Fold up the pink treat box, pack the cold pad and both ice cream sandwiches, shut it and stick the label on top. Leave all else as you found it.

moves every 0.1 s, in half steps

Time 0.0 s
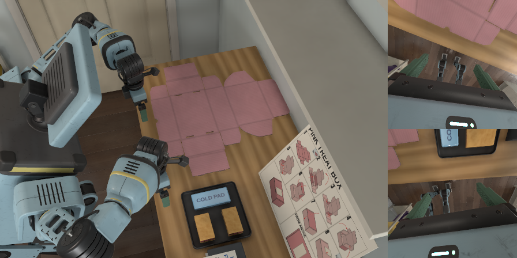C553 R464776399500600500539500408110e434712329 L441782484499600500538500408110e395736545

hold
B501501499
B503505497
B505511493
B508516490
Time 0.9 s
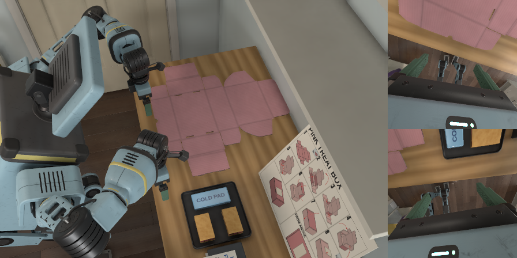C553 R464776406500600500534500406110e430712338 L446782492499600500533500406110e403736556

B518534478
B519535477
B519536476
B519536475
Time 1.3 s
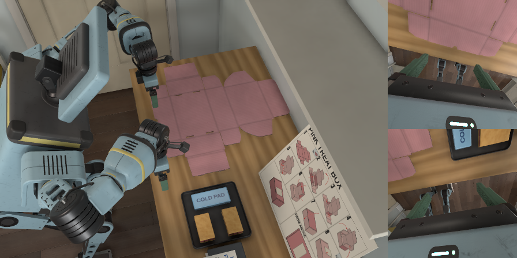C553 R465776415500600500527500404110e426712349 L452782502499600500526500403110e414736568

B519536476
B518534477
B517532478
B516530480
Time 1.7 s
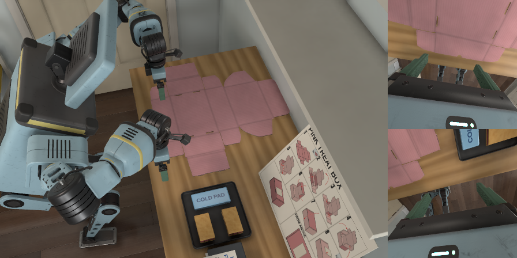C553 R465776423500600500520500402110e422712360 L459782511499600500519500402110e426736580

B514527483
B512522485
B509518488
B507513491
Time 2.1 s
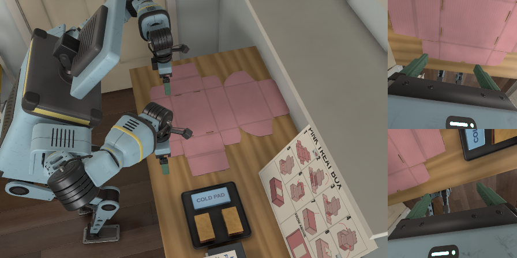C553 R466776429500600500516500401110e420712368 L465782517499600500515500401110e434736587

B504508495
hold
hold
hold
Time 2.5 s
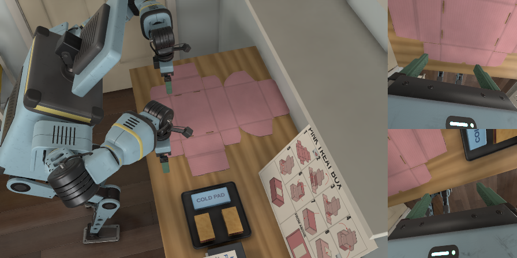C553 R467776430500600500515500401110e420712369 L466782518499600500514500401110e436736588

E493506
E475519
E458533
E456535
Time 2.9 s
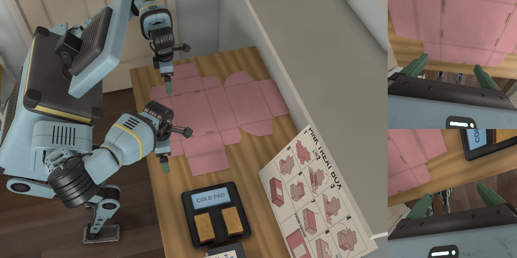C553 R467776430500600500515500401110e420712369 L466782518499600500514500401110e436736588

hold
hold
hold
hold
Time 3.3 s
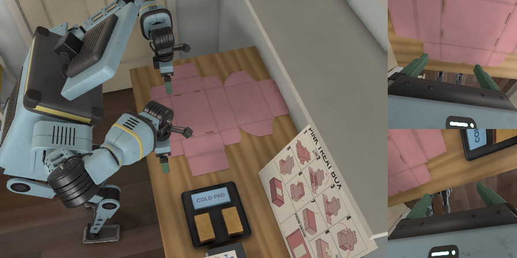C553 R467776430500600500515500401110e420712369 L466782518499600500514500401110e436736588

hold
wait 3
R504500497500500498500
R509498495501498496500
R515498492503494491500
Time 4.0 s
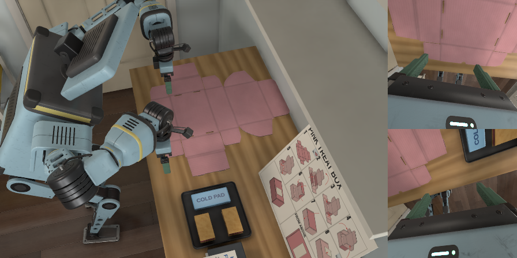C553 R468776429502600501516501401110e420712369 L466782518499600500514500401110e436736588

R522496486504492487500e486502490
R530494483503490483500e480502487
R537492478503488479500e479506483
R540490473504486475500e476512477
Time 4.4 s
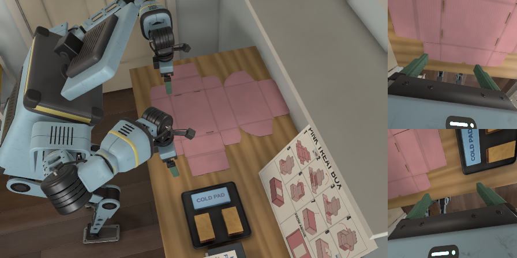C553 R475775425515599504524501403110e416713366 L466782518499600500514500401110e436737588

R546486471504482471500e472514474
R549482466501480467500e469518472
R555478463498478464500e469520470
R557474461498474460500e467524469
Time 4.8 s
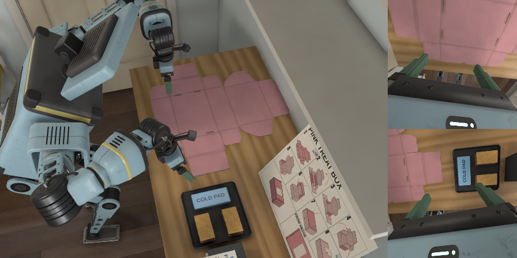C553 R485771418535593509536495407110e410717360 L466782518499600500514500401110e436736588

R558470457493472455500e465530467
R556468457489470453500e466536467
R554464459486468452500e468542466
R555458461482466448500e468548466
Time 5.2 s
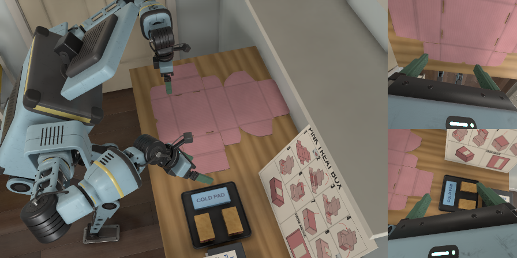C553 R499763408566574515553469421110e403725353 L466782518499600500514500401110e436736588

R551456464477464445500e473552470
R546454471473464442500e477556471
R541450479466462438500e482562473
R537448488462464437500e490564477
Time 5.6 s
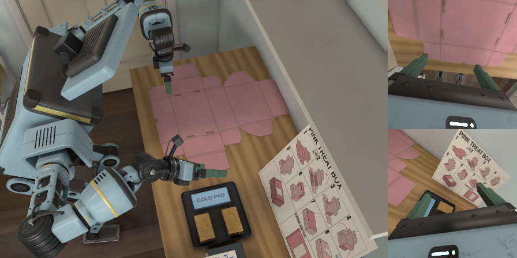C553 R507754402585548523551436443110e398737346 L466782518499600500514500401110e436736588

R532444495459466433500
R527438504457468430500
R522438511454472428500e515570490
R515438520452474426500e521570493
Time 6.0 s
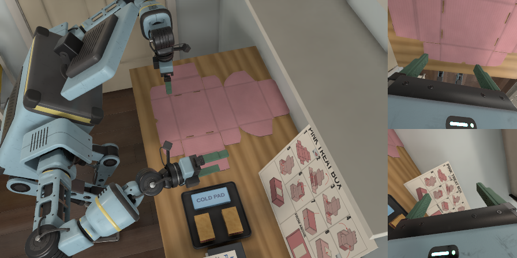C553 R514739403593505537511402485110e398751343 L466782518499600500514500401110e436736588

R509440529452476423500e528566496
R502444536449478421500
R495454545447480421500
R491464556445482421500
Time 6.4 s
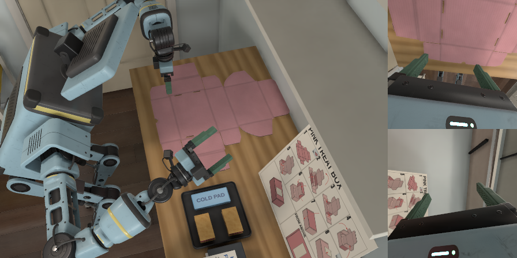C553 R514729410581475553461410517110e405764344 L466782518499600500514500401110e436736588

R484476567445482421500
R477494576443482422500e556534522
R475512585443480420500e556524524
R470524592441478420500e559518527
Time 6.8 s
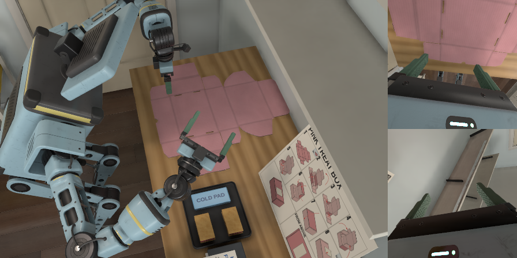C553 R510727426552463577416461538110e417772348 L466782518499600500514500401110e436736588

R466540596441476422500e561510531
R466556594442474424500e560504533
R467568588440472426500e558498535
R470578580440470428500e556486536
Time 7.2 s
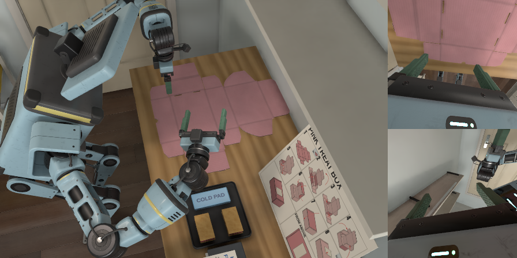C553 R502740449515487598409538519110e431773355 L466782518499600500514500401110e436736588

R474586569441468430500e554482538
R478590554439464435500e551480539
R484592539440462439500e549468539
R493588521440462442500e542466538
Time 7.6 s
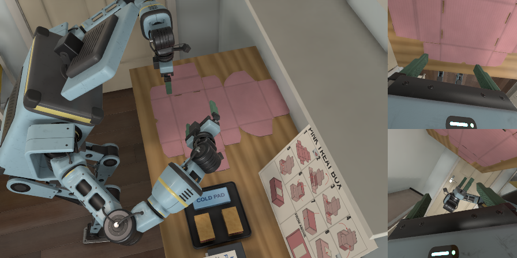C553 R498760461492530595440574471110e442768364 L466782518499600500514500401110e436737588

R501582506441462446500e538464539
R507574493442464454500e534462537
R511564482443464458500e532460539
R518552471446466464500e528460538
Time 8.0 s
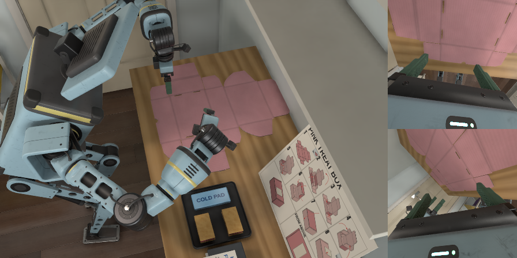C553 R499775459487570570480567428110e450761372 L466781518499600500514500401110e436736588

R520538462448468468500e524458535
R522530456449472473500e521462533
R523516454452476477500e515460530
R522506456455478481500
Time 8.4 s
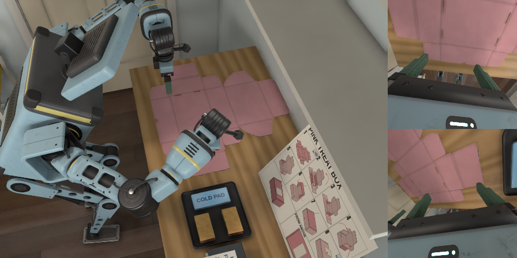C553 R504781450492593537507537408110e454752379 L466782518499600500514500401110e436737588

R520498458459482484500
R518494459464486487500
R517490463470488490500
R513490470475490494500
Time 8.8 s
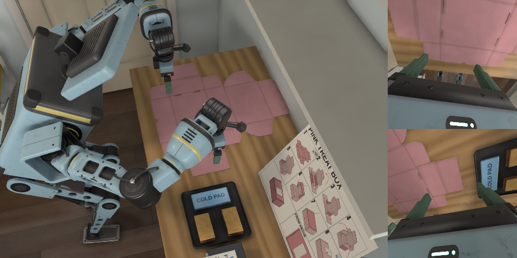C553 R508779441498599511520512403110e455746383 L466782518499600500514500401110e436736588

R510490476479492495500
R507490483483494497500
R504492487490496498500
R501496494494500499500
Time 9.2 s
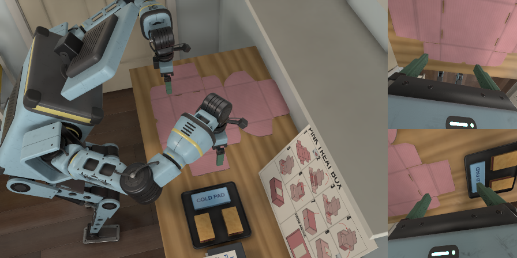C553 R509778438500600501524501403110e456744386 L466782518499600500514500401110e436736588

hold
R500500500
hold
hold
R511500517500500500460 L517500520500498500460
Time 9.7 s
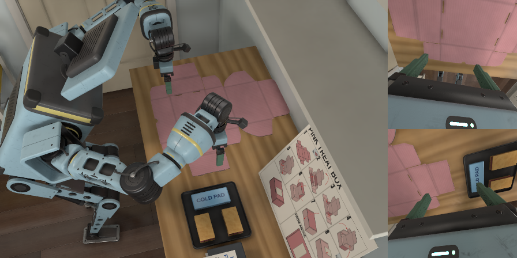C553 R509777438500600500523500403110e456743386 L466782518499600500514500401110e436736588

R523500533500498500460e516488538 L535500543500498500460
R534502549500498500460 L551500565500498500460
R537502557500500498460 L560500576500496500460
R537510557500500498460 L565502577500496500460
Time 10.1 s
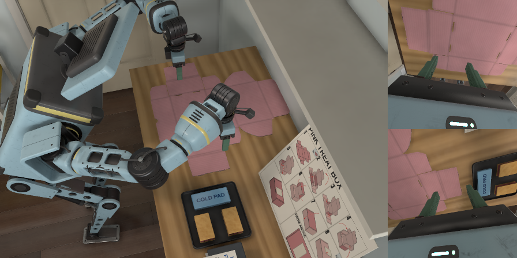C553 R517778449500600500524500403059e460742397 L478782532499600499516500401060e434739594

R537520553500500500460 L562504575500496500460
R531532544500500500460 L558510572502494498460
R526542536500500498463 L555520566502494498462e496510511
R521552529 L555532564e497512509
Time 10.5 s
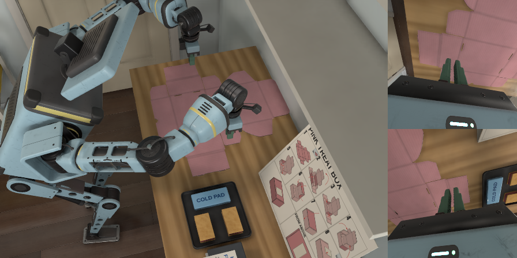C553 R523786458500600500524500403001e465745409 L490785548499600500520500402002e432742597

R518558526 L557546566500496498500
R516566522 L552564561500496500500
R513566520502500500500 L545572554500496500500
R511558519502498500500 L535564541502496498500
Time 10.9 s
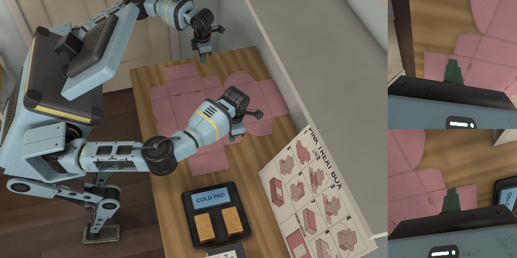C553 R527799463500600500524500403000e467752414 L501799560499600500523500403000e433749598

R508544513 L525550531
R505524507 L515528518
L505510505
hold
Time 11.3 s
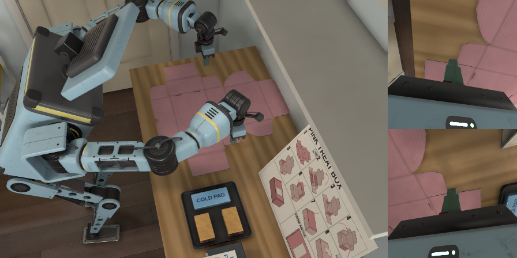C553 R528804464500600500524500403000e467755416 L503804564500600500523500403000e434753598

hold
R500520502 L499524496
R501542506 L499548494
R501552506 L499560494
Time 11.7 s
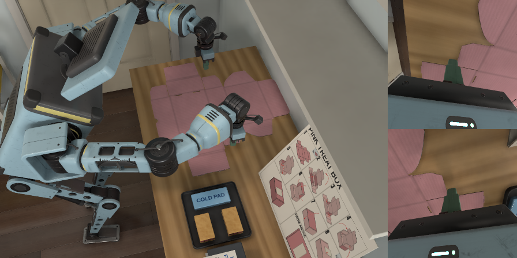C553 R528810465500600500524500403000e468757416 L503811563500600500523500403000e434755598

R501546506 L499556494
R499538504 L499544496
R501526504 L500530498
R500512502 L500516498
